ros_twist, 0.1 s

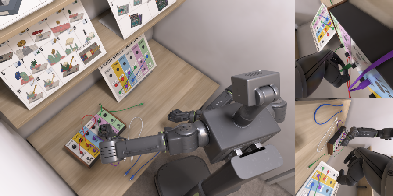R 336 124 980, 88 32 -36, -33 94 3, 12, tips 14 22 90, 14 57 92, 6 37 62, -9 33 56, -18 33 50. L 390 546 896, 47 82 -33, -86 51 4, 0, tips 16 -29 90, 15 -47 92, 6 -38 53, -9 -35 47, -18 -35 42. Base. Camera -187 516 2187, 46 -21 -86, -32 -95 6

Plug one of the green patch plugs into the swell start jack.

right_twist: {linear: {x: 0.000, y: 0.000, z: 0.000}, angular: {x: 0.00, y: 0.00, z: 0.00}}
right_gripper: {position: 0.012}
right_thumb: {thumb_x: 0.000, thumb_y: 0.000, thumb_z: 0.000}
right_index: {index_x: 0.000, index_y: 0.000, index_z: 0.000}
right_middle: {middle_x: 0.000, middle_y: 0.000, middle_z: 0.000}
right_ring: {ring_x: 0.000, ring_y: 0.000, ring_z: 0.000}
right_little: {little_x: 0.000, little_y: 0.000, little_z: 0.000}
left_twist: {linear: {x: -0.003, y: 0.000, z: -0.014}, angular: {x: 0.00, y: 0.00, z: 0.00}}
left_gripper: {position: 0.000}
left_thumb: {thumb_x: 0.000, thumb_y: 0.000, thumb_z: 0.000}
left_index: {index_x: 0.000, index_y: 0.000, index_z: 0.000}
left_middle: {middle_x: 0.000, middle_y: 0.000, middle_z: 0.000}
left_ring: {ring_x: 0.000, ring_y: 0.000, ring_z: 0.000}
left_little: {little_x: 0.000, little_y: 0.000, little_z: 0.000}
cmd_vel: {linear: {x: 0.000, y: 0.000}, angular: {z: 0.00}}
